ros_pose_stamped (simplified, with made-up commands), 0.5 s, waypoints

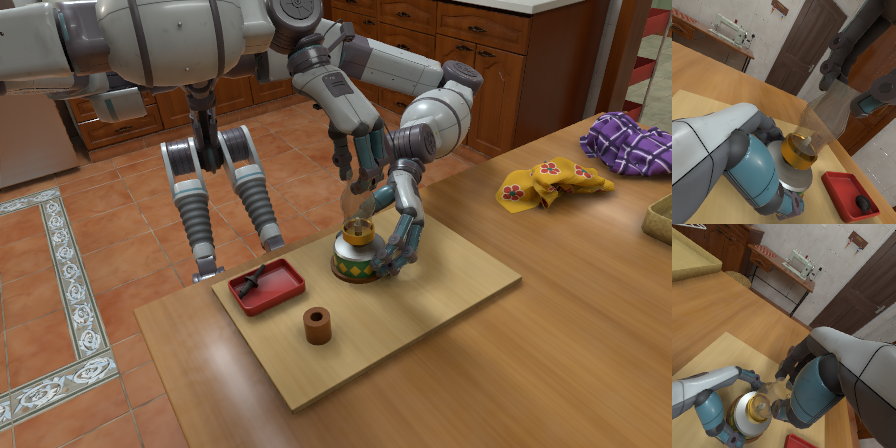R 662 141 1013, 1 0 -100, 98 18 1, 26, tips 21 33 153, 34 81 155, 9 77 154. L 658 149 866, 17 -87 -47, -98 -19 -1, 84, tips 22 -7 153, 30 -111 155, 6 -111 154. Base. Camera 1278 -120 1388, -77 28 -57, 38 92 -7
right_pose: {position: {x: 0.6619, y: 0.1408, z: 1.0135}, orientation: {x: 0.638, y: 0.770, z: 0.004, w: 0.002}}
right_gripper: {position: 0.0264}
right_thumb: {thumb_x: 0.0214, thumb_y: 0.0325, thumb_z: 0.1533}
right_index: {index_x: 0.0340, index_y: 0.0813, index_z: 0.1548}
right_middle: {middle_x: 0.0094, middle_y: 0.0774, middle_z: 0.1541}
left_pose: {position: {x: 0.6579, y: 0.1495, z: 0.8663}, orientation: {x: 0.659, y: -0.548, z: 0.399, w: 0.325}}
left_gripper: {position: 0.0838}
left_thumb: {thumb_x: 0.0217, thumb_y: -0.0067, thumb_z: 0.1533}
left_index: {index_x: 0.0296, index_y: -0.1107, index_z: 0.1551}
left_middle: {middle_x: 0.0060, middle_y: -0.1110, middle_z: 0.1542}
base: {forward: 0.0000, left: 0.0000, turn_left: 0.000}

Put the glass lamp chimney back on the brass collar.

right_pose: {position: {x: 0.6621, y: 0.1406, z: 1.0033}, orientation: {x: 0.639, y: 0.770, z: 0.004, w: 0.002}}
right_gripper: {position: 0.0118}
right_thumb: {thumb_x: 0.0225, thumb_y: 0.0435, thumb_z: 0.1512}
right_index: {index_x: 0.0330, index_y: 0.0751, index_z: 0.1533}
right_middle: {middle_x: 0.0092, middle_y: 0.0742, middle_z: 0.1527}
left_pose: {position: {x: 0.6577, y: 0.1495, z: 0.8661}, orientation: {x: 0.659, y: -0.548, z: 0.399, w: 0.325}}
left_gripper: {position: 0.0690}
left_thumb: {thumb_x: 0.0215, thumb_y: -0.0246, thumb_z: 0.1530}
left_index: {index_x: 0.0288, index_y: -0.1000, index_z: 0.1553}
left_middle: {middle_x: 0.0065, middle_y: -0.1034, middle_z: 0.1537}
base: {forward: 0.0000, left: -0.0001, turn_left: 0.000}
